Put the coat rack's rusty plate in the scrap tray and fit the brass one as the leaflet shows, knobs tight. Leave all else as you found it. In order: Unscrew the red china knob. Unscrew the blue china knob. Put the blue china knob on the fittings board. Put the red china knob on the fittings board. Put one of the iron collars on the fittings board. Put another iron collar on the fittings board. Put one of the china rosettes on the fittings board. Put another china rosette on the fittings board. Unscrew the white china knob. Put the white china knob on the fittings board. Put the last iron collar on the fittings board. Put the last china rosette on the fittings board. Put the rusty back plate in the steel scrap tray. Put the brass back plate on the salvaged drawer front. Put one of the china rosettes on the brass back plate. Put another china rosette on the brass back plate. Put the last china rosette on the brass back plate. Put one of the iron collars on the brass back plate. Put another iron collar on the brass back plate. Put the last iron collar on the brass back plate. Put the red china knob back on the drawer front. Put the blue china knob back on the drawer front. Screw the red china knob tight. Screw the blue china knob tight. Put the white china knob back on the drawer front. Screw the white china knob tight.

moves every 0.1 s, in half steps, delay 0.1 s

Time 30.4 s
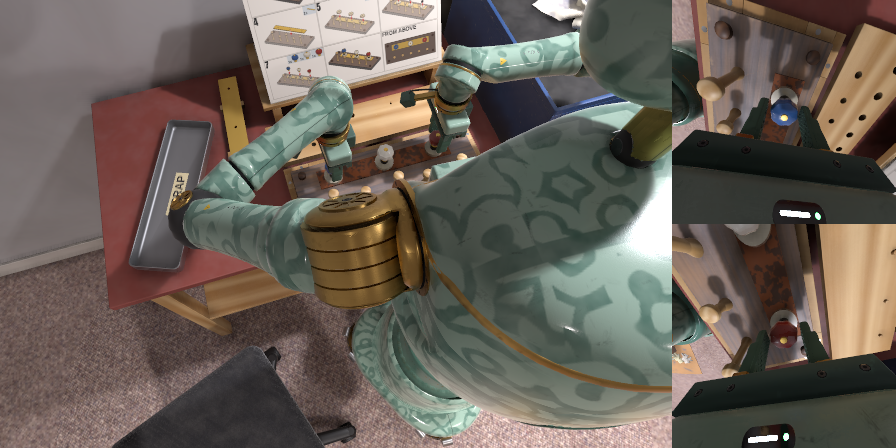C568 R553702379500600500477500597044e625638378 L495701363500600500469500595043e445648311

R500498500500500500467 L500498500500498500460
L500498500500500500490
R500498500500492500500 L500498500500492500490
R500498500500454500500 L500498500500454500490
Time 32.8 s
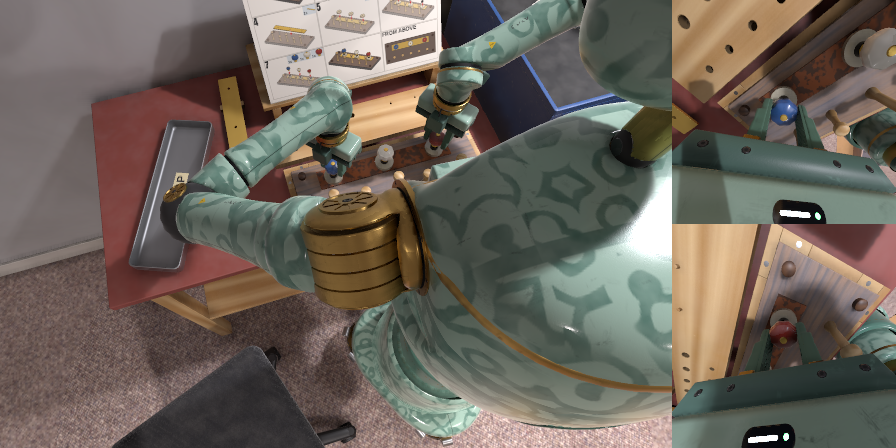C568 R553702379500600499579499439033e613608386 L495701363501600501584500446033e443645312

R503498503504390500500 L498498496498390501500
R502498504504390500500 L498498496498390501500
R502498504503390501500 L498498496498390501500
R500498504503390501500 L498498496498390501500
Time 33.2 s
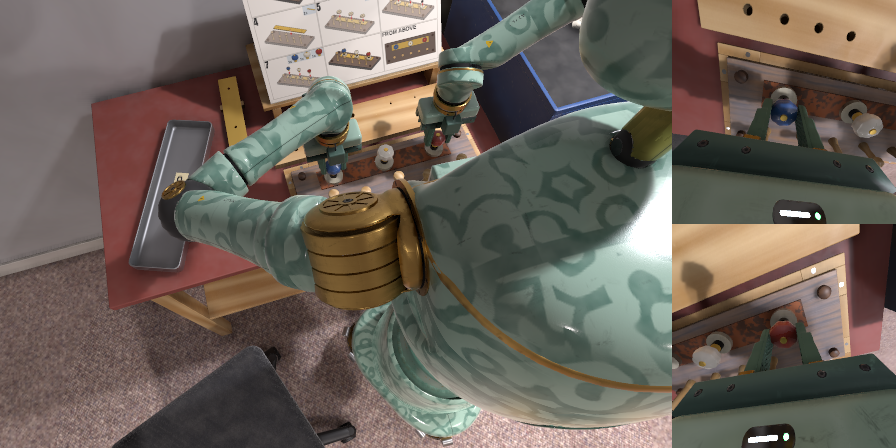C568 R553702379501600499596500527033e610603385 L495701363500600501594499535033e443644312

R500498504503390501500 L499498498498390501500e500500500
R499498503503390501500 L499498498498390501500
R499498503503396503500 L499498498500396500500
R499498503503436501500 L499498498500436500500
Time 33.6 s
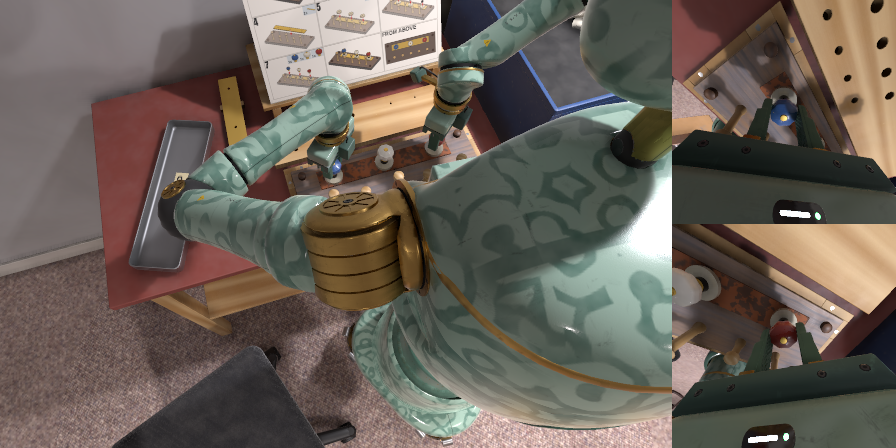C568 R554702379501600499547500588033e607599385 L495701363500600501539499592033e443643312

R498498501501476502500 L501498497498476501500
hold
hold
R498498501501506502510 L499498498500504500510
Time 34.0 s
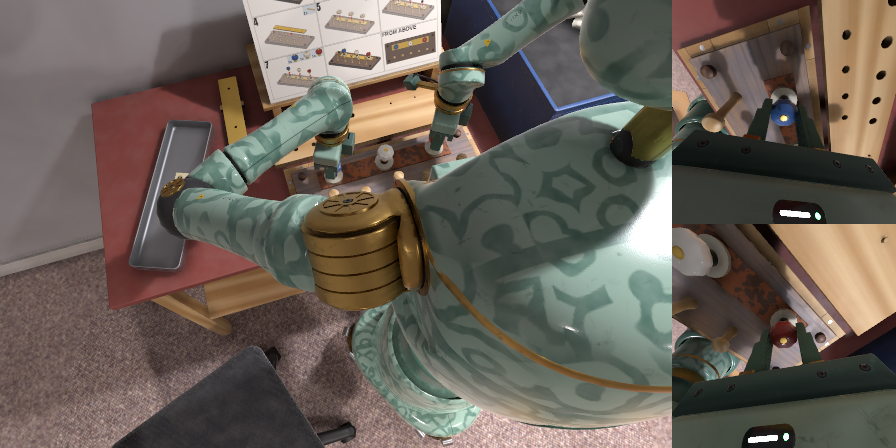C568 R554702379500600500528500596033e606598384 L495701363500600501520499598033e443643313

R498498501501516502500 L499498498500516500500
R498498501500552500500 L500498500498552501500
R500500500500588500500 L502500499498588501500
R502500499500606500500 L502500499499606498500
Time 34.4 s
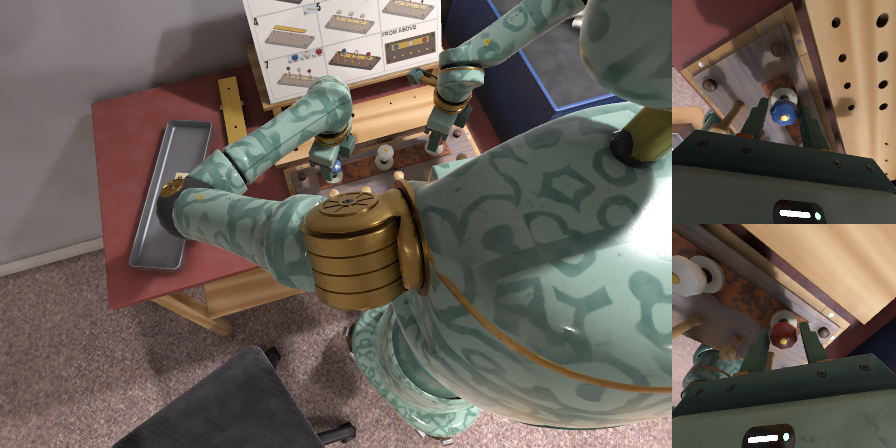C568 R553702379500600500553500585043e607599384 L495701363500600500545500589043e443643313

R501500497500610500500 L499500498499610498500e502508495
R499498498501610502500 L499498498500610500500
R500500500499608503500 L502498499500610500500
R500500500498608501500 L502500499500610500500
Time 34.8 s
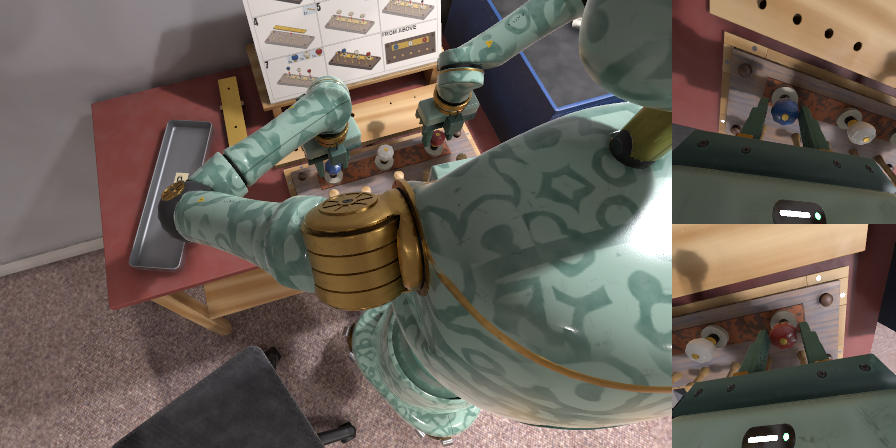C568 R553702379500600500598500520043e609602385 L495701363500600501596500528043e443644312

R502498499500610500500 L500500500500608500500
R501498497500610500500 L500500500500608500500
R499500498501610502500 L500498500498610501500e504506498
R500500500501610502500 L499498498498610501500
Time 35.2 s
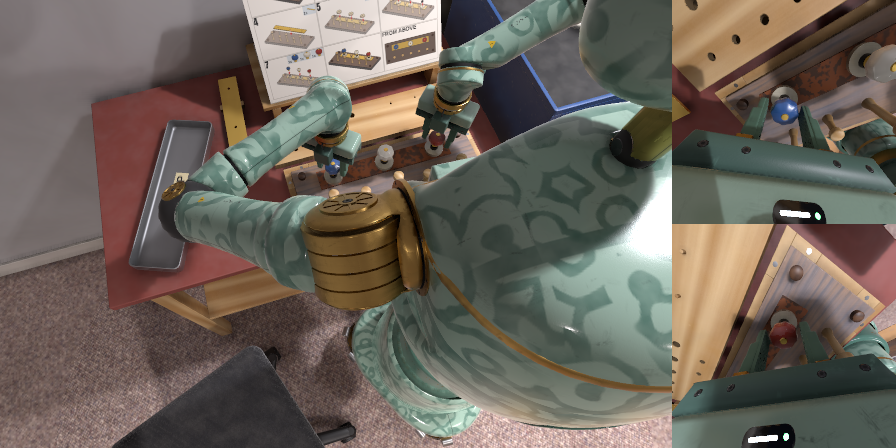C568 R553702379500600500581500442043e612606386 L495701363500600500586500449043e443644312

R500498500498608501500 L502500499500608500500
R502500499498608501500 L500500500500608500500
R502500499500610500500 L500500500499610498500
R502500499500608500500 L500498500499610498500
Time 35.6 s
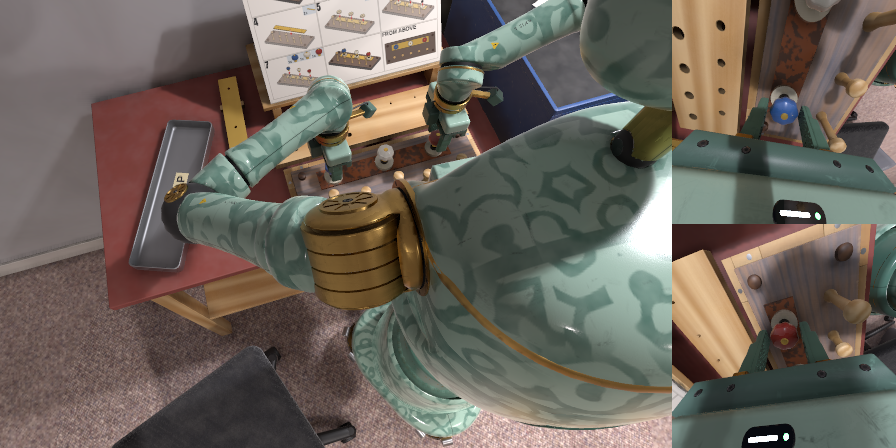C568 R553702379500600499513499401043e616611385 L495701363500600500522500402043e444645312

R499500498500608500500 L501498497500610500500e503508497
R500500500500610500500 L502498499500610500500
R500500500500610500500 L502500499500608500500
R502500499500608500500 L498500501500608500500
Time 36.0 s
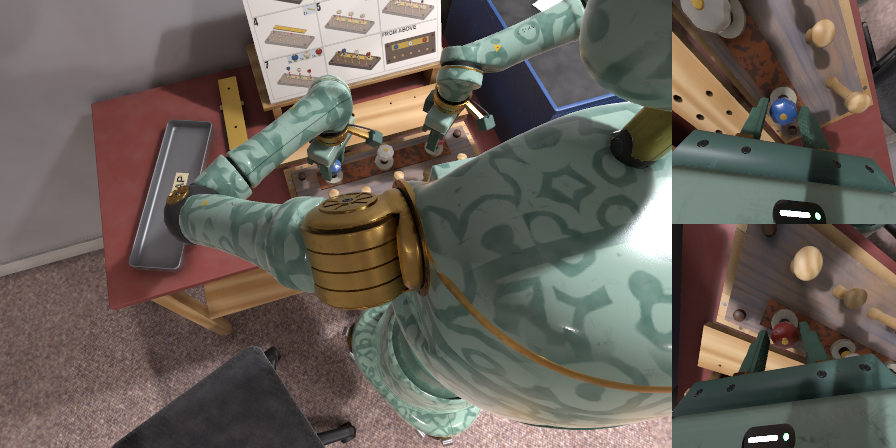C568 R553702379500600499436500423043e619617385 L495701363500600499443499418043e444646312

R502500499500608500500 L499500498499610498500
R501498497500610500500 L499498498499610498500
R499500498500610500500 L500498500500610500500e502508495
R500500500500608500500 L500500500500608500500
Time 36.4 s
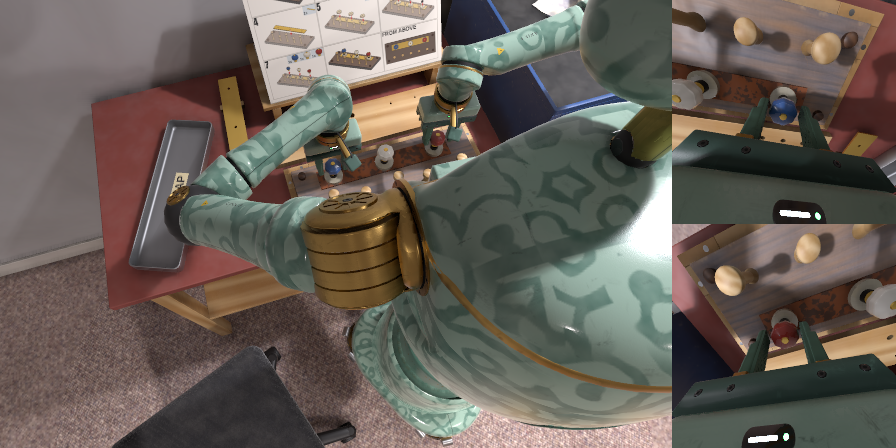C568 R553702379500600499400500494043e622624384 L495701363500600499401500485043e444646312

R502500499500608500500 L502500499499608498500
R501500497500608500500 L500500500499610498500
R499500498500610500500 L500500500499610498500
R500500500500610500500 L499498498500610500500
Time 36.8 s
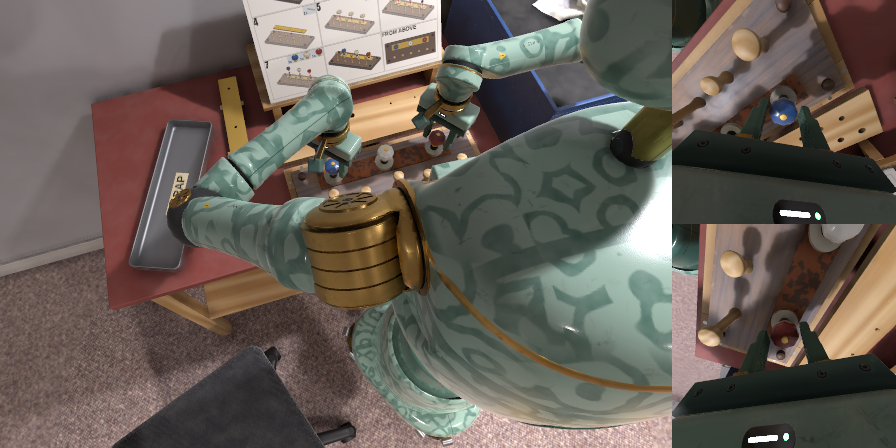C568 R553702379500600500420500560043e624631381 L495701363500600499416500554043e445647311

R502500499500602500500 L501498497502602499500e504508494
R502500499500562500500 L502500499500564500500
R500500500500522500500
R500500500
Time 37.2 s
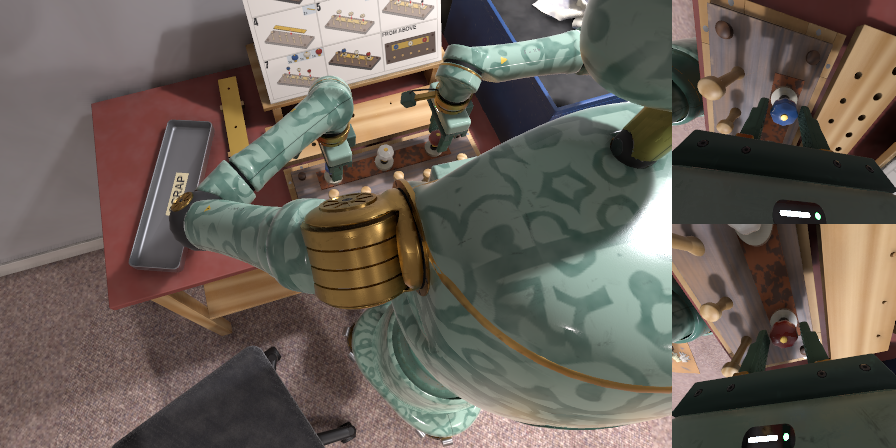C568 R553702379500600500476500597043e625637379 L495701363499600500469500595043e445649310

R499498498500500500460 L500498500500500500460
R501498497500498500460 L499498498500500500460
R500500500500498500465 L499500498500500500467
hold
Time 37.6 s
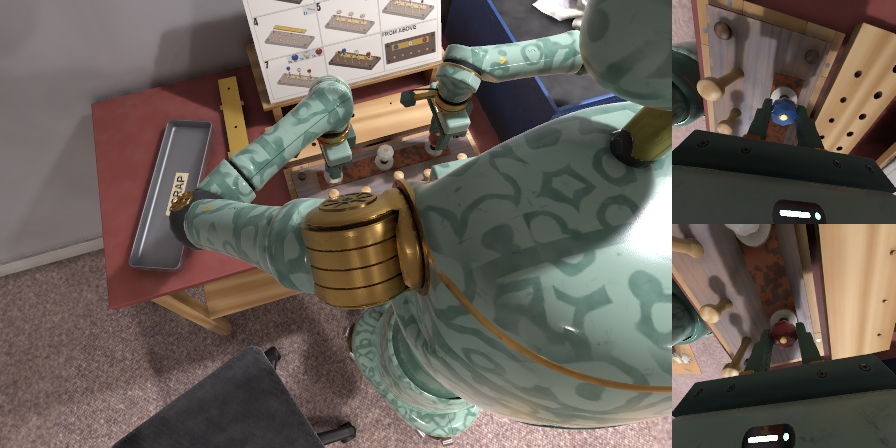C568 R553702379500600500477500597033e625637379 L495701363499600500470500595033e445649311

R500498500500492500500 L500498500500492500500
R500498500500454500500 L500498500500454500500
R500498500500414500500 L499498498500412500500
R499498498502394499500 L499498498502394499500
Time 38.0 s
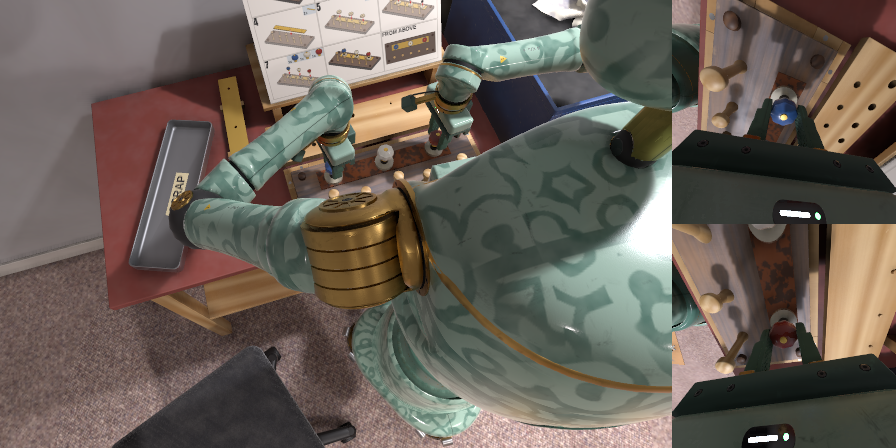C568 R553702379500600500455500589033e624636379 L495701363500600500449500586033e445648311

R501498497502390499500 L499498498501390502500
R501498497502390499500 L500498500501390502500e500500500
R501498497502390499500 L500498500501390502500
R501498497502390499500 L499498498501390502500
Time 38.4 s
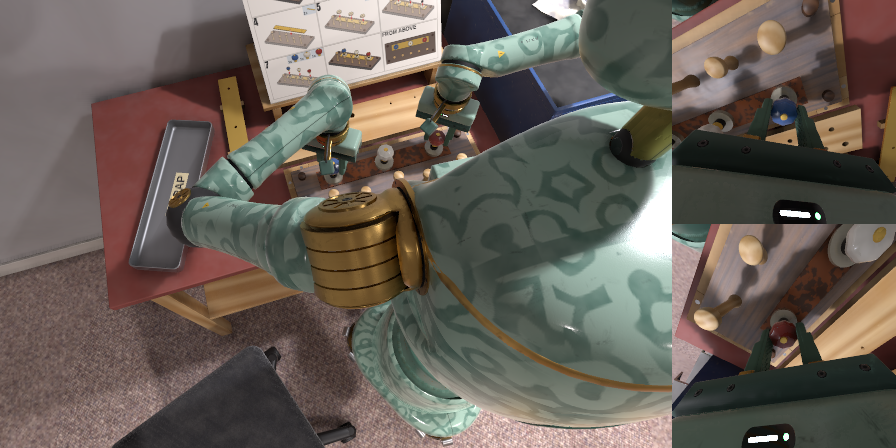C568 R553702380500600500404500529033e623628382 L495701363500600499402500521033e445647311

R501498497500390500500 L497498499501390502500
R503498497500390500500 L497498499501390502500
R503498497502390499500 L497498499500390504500
R503498497502390499500 L497498499500390504500e501500502
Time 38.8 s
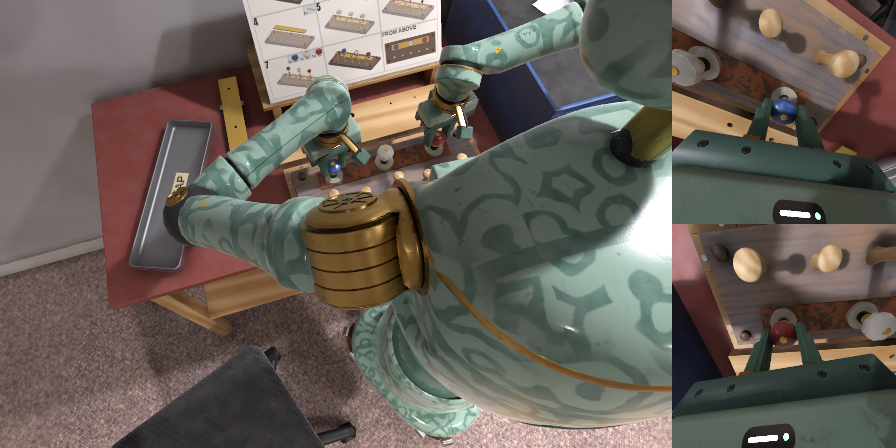C568 R553702379500600500414500449033e620622384 L495701363501600500418501443033e444646311

R504498498500390500500 L497498499500390504500
R505498497502390499500 L497498499499390503500
R505498497502390499500 L497498499499390503500
R506498499502390499500 L497498499497390503500
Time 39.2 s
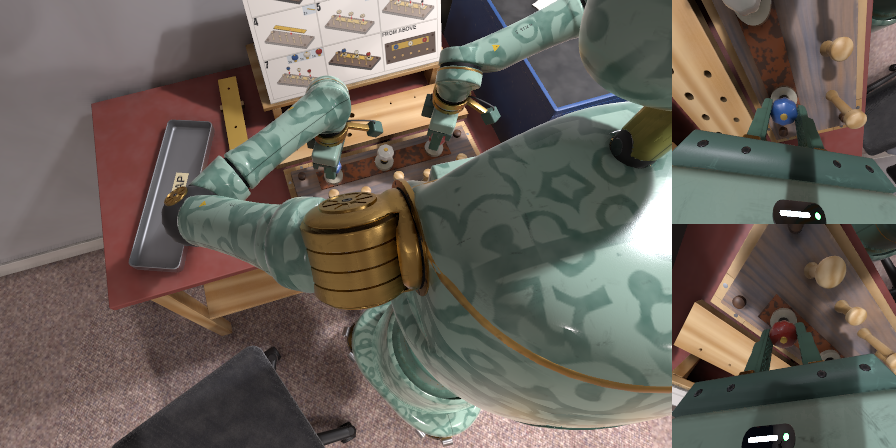C568 R553702379500600500479500402033e617615385 L495701363502600501486501401033e444646311

R504498500502390499500 L497498499497390503500
R504498500502390499500 L497498499497390503500e500500504
R505498502504390498500 L497498499497390503500
R505498502504392498500 L497498499498390501500
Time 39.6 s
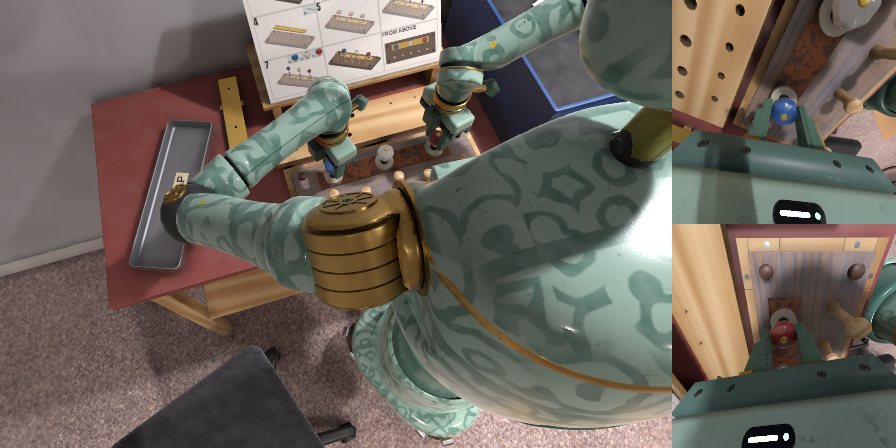C568 R553702379500600499549499413033e615610386 L495701363501600501555500416033e443645311

R503498503504390498500 L497498499498390501500
R503498503504390500500 L499498498498390501500
R502498504504390500500 L499498498498390501500
R502498504504390500500 L499498498498390501500
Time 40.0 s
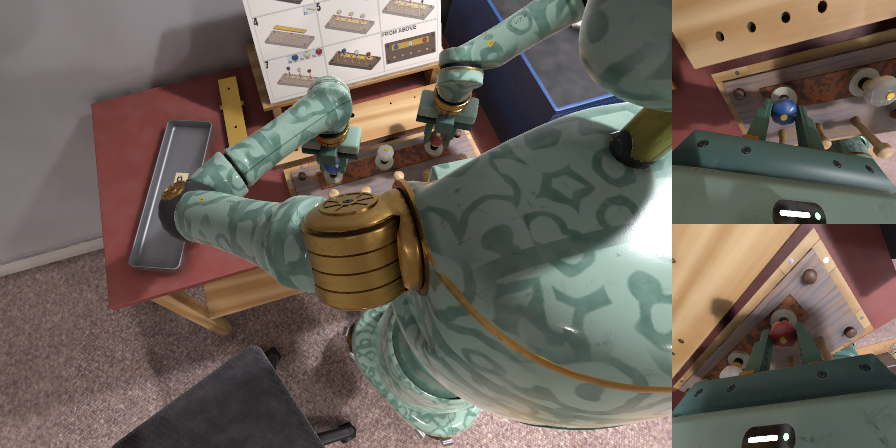C568 R553702379500600499599499486033e611605385 L495701363500600501600500494033e443644312

R502498504503390501500 L499498498498390501500e500500500
R500498504503390501500 L499498498498390501500
R500498504503390501500 L499498498498390501500
R499498503503390501500 L499498498500390500500
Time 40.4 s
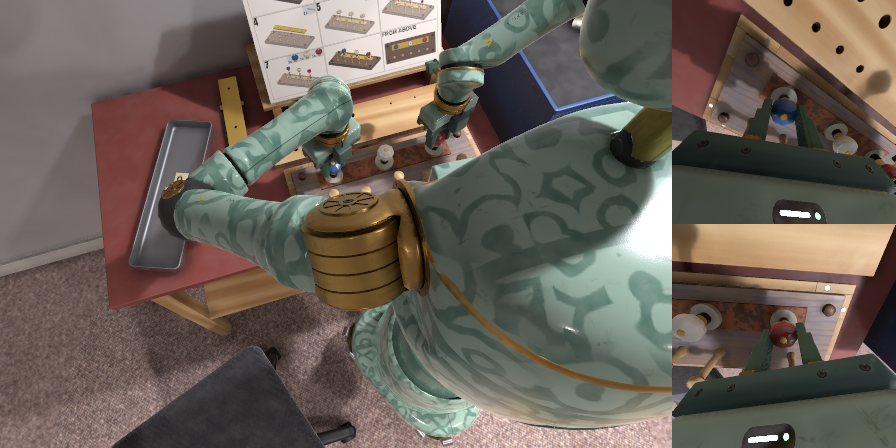C568 R554702379501600499578500563033e608601385 L495701363500600501573499569033e443644313

R497498503503398501500 L499498498500398500500
R497498503503436501500 L499498498498436501500
R496498502501476502500 L499498498500476500500
hold
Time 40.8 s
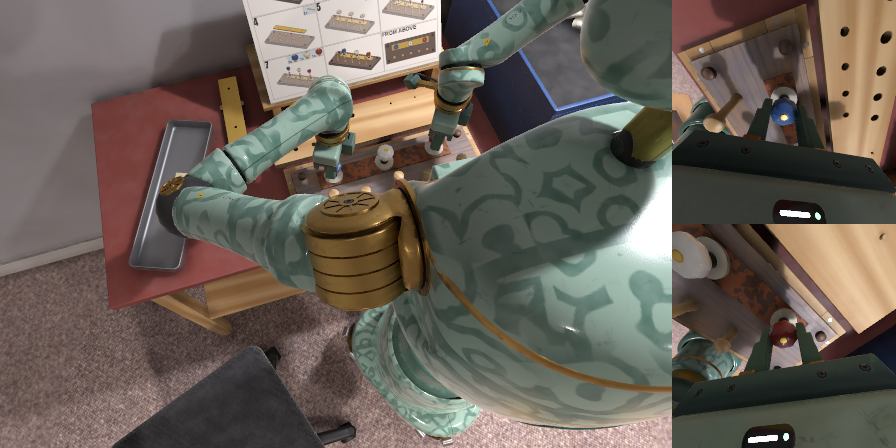C568 R554702379501600499529500596033e606598384 L495701363500600501522499598033e442642313

R498498501
R498498501501502502510 L499498498498502501510
R498498501501504502500 L499498498498504501500
R500498500501514502500 L500500500500514500500
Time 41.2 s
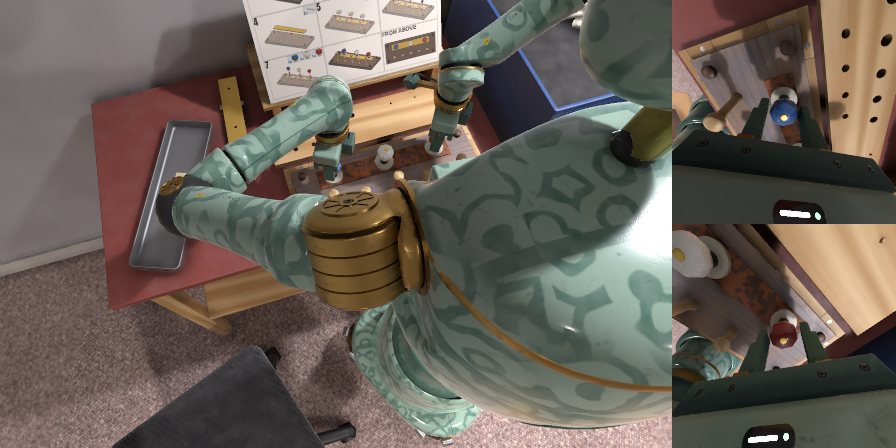C568 R553702379500600500529500596043e606598384 L495701363500600500522500598043e442642313

R499500498501552502500 L500500500500552500500
R499500498500588500500 L502498499500590500500e503508497
R500500500500606500500 L502498499499606498500
R502500499500610500500 L499500498499608498500
